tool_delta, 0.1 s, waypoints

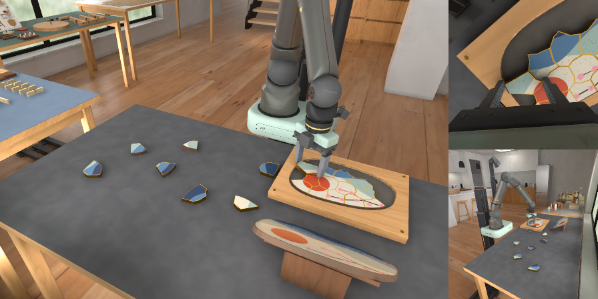R 249 518 698, 0 100 0, 55 0 -83, 74. Base. Camera 1339, 1 56 83, 100 -1 0

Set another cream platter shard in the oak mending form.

R500499500500500501508 B500501500
